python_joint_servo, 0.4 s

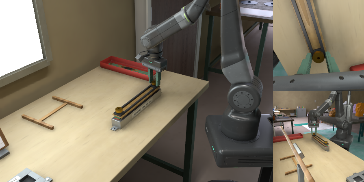R joints 24 25 101 0 54 112, 396 -224 79, 0 0 -100, 70 -72 0, 34. Torso joints 410. Base. Camera 458 975 705, 2 -87 -49, -100 0 -3
arm.servo_j([0.423, 0.428, 1.762, -0.004, 0.948, 1.948])
arm.gripper.move(0.034)
torso.move(0.410)
base.move(0.000, 0.000, 0.000)

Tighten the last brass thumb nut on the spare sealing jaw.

arm.servo_j([0.425, 0.428, 1.764, 0.000, 0.947, 1.110])
